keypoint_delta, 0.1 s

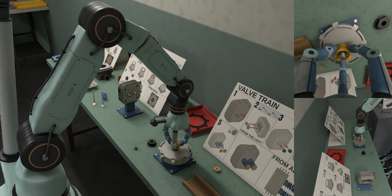R 112 689 843, 0 100 0, 24 0 97, 30, tips 0 -23 146, 20 12 146, -20 11 146. Base. Camera 769, 0 50 87, 100 -1 0

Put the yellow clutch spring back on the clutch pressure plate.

R500503500503500513496500487t500501500i498499499m502499499
